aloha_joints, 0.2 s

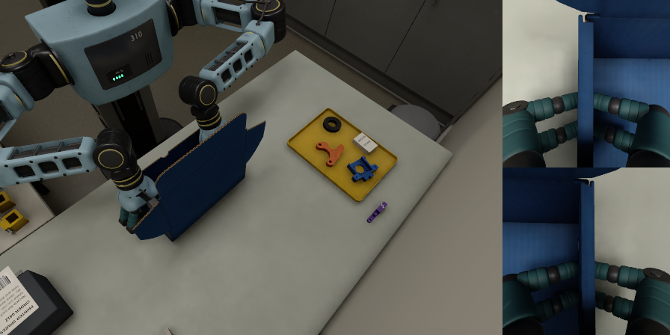R joints 102 56 -96 117 -105 83 -33, 501 -212 12, 39 -7 -92, 7 -99 10, 4, tips 19 -13 106, 19 7 105, -19 6 105, -19 -14 105. L joints 101 24 -95 107 -104 85 -3, 487 32 10, 40 3 -92, 7 -100 -1, 3, tips 19 9 107, 19 -10 108, -19 -10 107, -19 9 108. Torso joints 467. Base. Camera 830 -254 739, -34 38 -86, 68 73 6
[1.770, 0.425, -1.663, 1.860, -1.813, 1.486, -0.054, 0.03, 0.019, 0.009, 0.107, 0.019, -0.010, 0.108, -0.019, -0.010, 0.107, -0.019, 0.009, 0.108, 1.773, 0.980, -1.672, 2.050, -1.829, 1.448, -0.571, 0.04, 0.019, -0.013, 0.106, 0.019, 0.007, 0.105, -0.019, 0.006, 0.105, -0.019, -0.014, 0.105, 0.467, 0.000, 0.000, 0.000]

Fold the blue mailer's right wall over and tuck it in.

[1.767, 0.427, -1.667, 1.863, -1.822, 1.477, -0.060, 0.00, 0.019, 0.002, 0.102, 0.019, 0.003, 0.098, -0.019, 0.004, 0.094, -0.019, -0.004, 0.096, 1.754, 0.963, -1.695, 2.063, -1.884, 1.429, -0.533, 0.00, 0.019, -0.011, 0.103, 0.019, -0.001, 0.100, -0.019, -0.001, 0.100, -0.019, -0.009, 0.101, 0.465, 0.000, 0.000, 0.000]
